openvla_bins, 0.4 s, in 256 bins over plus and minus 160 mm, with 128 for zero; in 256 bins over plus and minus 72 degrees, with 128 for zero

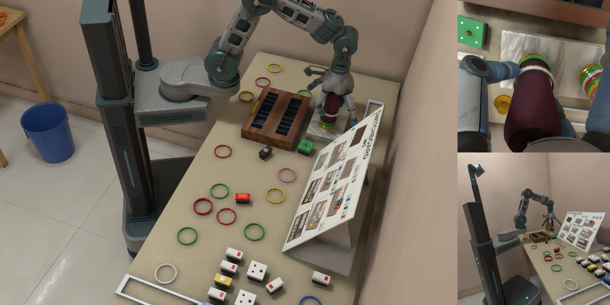R 347 -153 1518, 0 67 74, 84 -40 36, 56, tips 0 -38 157, 114 0 146, 0 37 158, -114 0 146. Base. Camera 1134, 0 -67 -74

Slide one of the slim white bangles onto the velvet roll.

128 133 133 128 128 128 99 128 123 128 128 128 128 128 134 129 128 128 128 128 128 128
